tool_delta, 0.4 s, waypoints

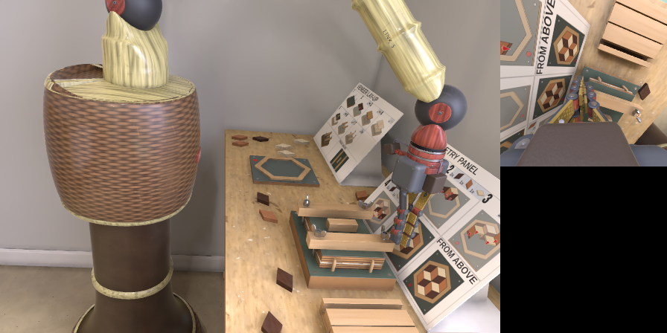R 357 428 623, 1 100 0, -90 1 -43, 0. Base. Camera 556, 4 43 90, 100 -10 0

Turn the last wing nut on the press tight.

R449522500500500500501 B500500500
